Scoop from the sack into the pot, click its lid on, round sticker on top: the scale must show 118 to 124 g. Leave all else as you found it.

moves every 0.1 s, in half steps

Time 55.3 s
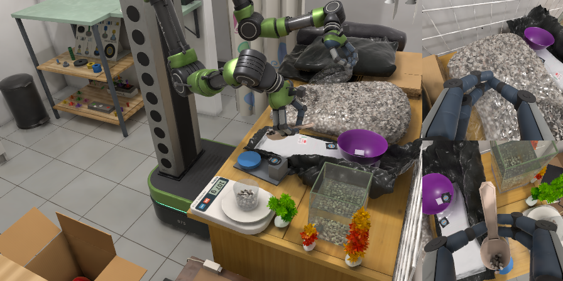C536 R543657463532589467431498428011t500485628i512513630m488513630e467641533 L613663574537561430411500454000t500500641i512493642m488495649e528644650

R443498367501512506500
R443500367501512506500
R443502367502510504500
R443504367502510504500
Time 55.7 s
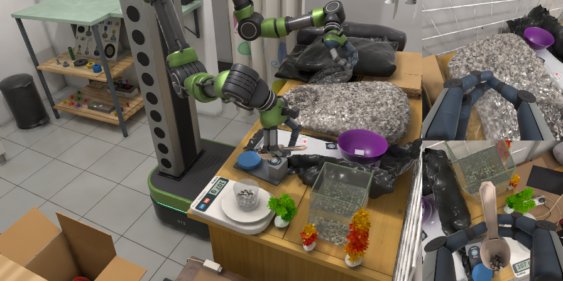C536 R534658440528590466427497432011t500485628i512513630m488513630e468635520 L613663574537561430411500454000t500499641i512493642m488495649e528644650

R447504372500510503500
R451504385499510504500
R462502410
R472502440500504503500
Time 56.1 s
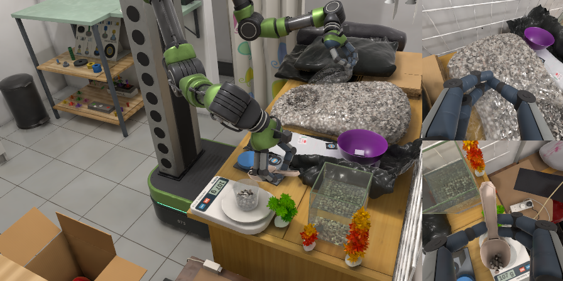C536 R526659420524591466424497436011t500485628i512513630m488513630e468626506 L613663574537561430411500454000t500499641i512493642m488495649e528644650

R485500469
R492498487
hold
hold
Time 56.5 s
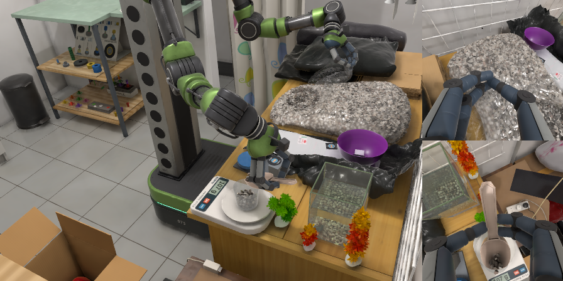C536 R524659415524591466423496436011t500485628i512513630m488513630e468623503 L613663574537561430411500454000t500499641i512493642m488495649e528644650

hold
hold
hold
R501496506
hold
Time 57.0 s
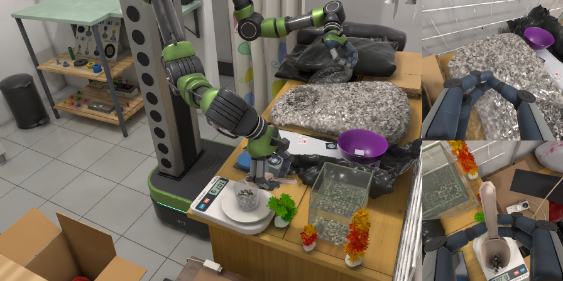C536 R524659416524591466423496436011t500485628i512513630m488513630e468623503 L613663574537561430411500454000t500499641i512493642m488495649e528644650

hold
hold
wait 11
R498494506495500496500
R497492508490500493500
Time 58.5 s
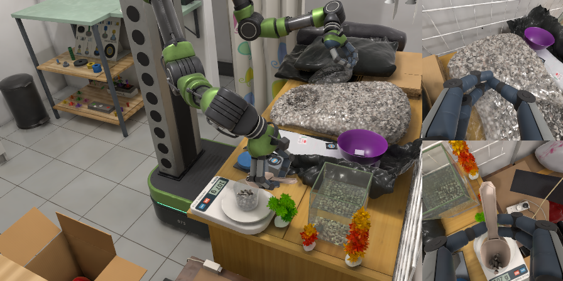C536 R524659416524591465423496436011t500485628i512513630m488513630e468624504 L613663574537561430411500454000t500499641i512492642m488495649e528644650

R492488511482500484500
R488486516474500478500
R483484523465500470500
R481482526460500466500
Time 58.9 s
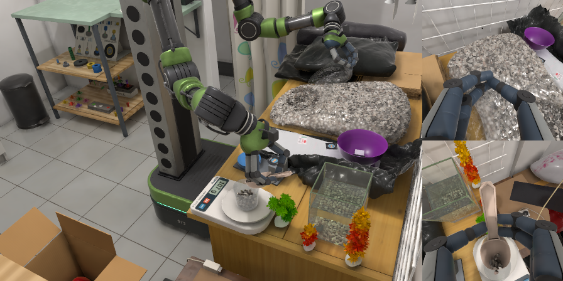C536 R522657418535580452423497437011t500485628i512513630m488513630e463631511 L613663574537561430411500454000t500499641i512492642m488495649e528644650

R476482530458500462500
R475482531458500462500
R474482533457500464500
R472480534457502464500
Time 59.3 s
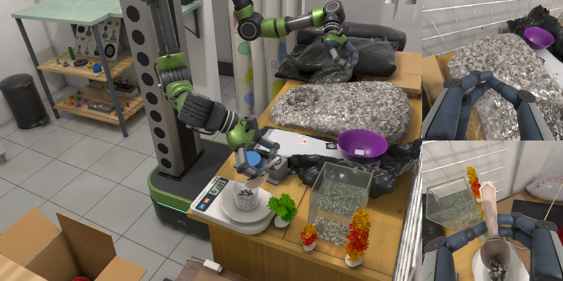C536 R519654422550558436422498437011t500485628i512513630m488513630e456640526 L613663574537561430411500454000t500499641i512492642m488495649e528644650

R471482536459500465500
R470484535459500465500
R468488536460500466500
R468490536460500466500
